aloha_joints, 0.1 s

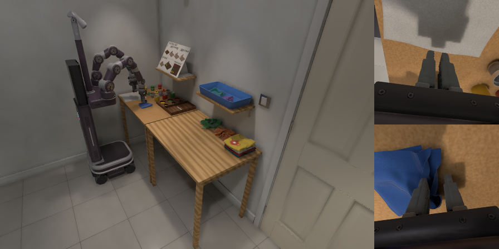R joints -22 39 25 92 0 25 22, 438 -38 31, 1 0 -100, 0 100 0, 27. L joints -8 16 36 98 9 29 -90, 413 121 100, 0 -8 -100, 100 0 0, 11. Torso joints 658. Base. Camera -306 -2020 951, 48 72 -50, 84 -54 2
[-0.145, 0.287, 0.628, 1.715, 0.159, 0.505, -1.565, 0.12, -0.379, 0.674, 0.428, 1.600, 0.001, 0.429, 0.381, 0.29, 0.658, 0.000, 0.000, 0.000]

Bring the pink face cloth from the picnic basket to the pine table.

[-0.146, 0.287, 0.628, 1.715, 0.159, 0.505, -1.565, 0.12, -0.363, 0.638, 0.424, 1.624, 0.004, 0.446, 0.361, 0.29, 0.658, 0.000, 0.000, 0.000]
